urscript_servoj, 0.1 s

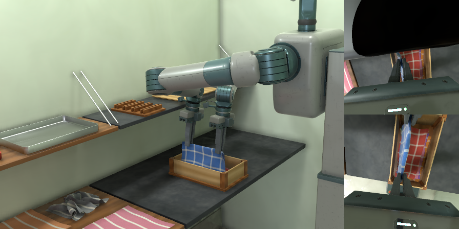R joints 77 13 -107 120 -116 77 -68, 416 35 157, 6 8 -99, -1 -100 -8, 9. L joints 81 16 -105 96 72 -77 84, 588 35 157, 11 7 -99, -1 -100 -8, 9. Torso joints 816. Base. Camera -551 1476 816, 63 -73 -27, -77 -64 -4
servoj([1.3445, 0.2239, -1.8640, 2.0885, -2.0313, 1.3433, -1.1835]) # right
rq_move(238) # right
servoj([1.4153, 0.2852, -1.8391, 1.6821, 1.2586, -1.3431, 1.4652]) # left
rq_move(237) # left
set_torso([0.816])
set_base([0.000, 0.000, 0.0000])

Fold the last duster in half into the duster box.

servoj([1.3931, 0.1578, -1.8249, 2.0659, -1.9394, 1.4005, -1.1676]) # right
rq_move(246) # right
servoj([1.4574, 0.3578, -1.8176, 1.7524, 1.2943, -1.3315, 1.4485]) # left
rq_move(247) # left
set_base([0.000, 0.000, -0.0002])
